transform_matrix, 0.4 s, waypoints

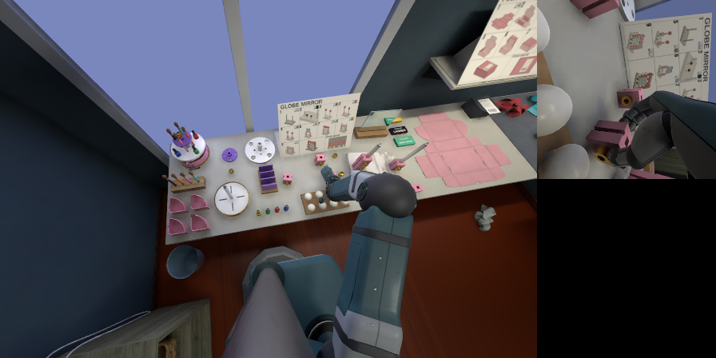R 338 546 56, 57 13 -81, -22 98 0, 38, tips 15 19 124, 24 72 126, 6 72 125. Base. Head 80 67. Camera -50 231 913, 7 38 -92, 99 -17 0
matrix: -0.790 -0.216 0.575 0.338 -0.174 0.976 0.128 0.546 -0.589 0.001 -0.808 0.056; gripper: 0.038; thumb: 0.015 0.019 0.124; index: 0.024 0.072 0.126; middle: 0.006 0.072 0.125
base: 0.000 0.000 0.000
head: 1.398 1.169

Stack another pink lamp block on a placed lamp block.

matrix: -0.790 -0.217 0.574 0.338 -0.174 0.976 0.129 0.546 -0.588 0.002 -0.809 0.056; gripper: 0.022; thumb: 0.016 0.027 0.124; index: 0.023 0.068 0.125; middle: 0.006 0.068 0.125
head: 1.397 1.169
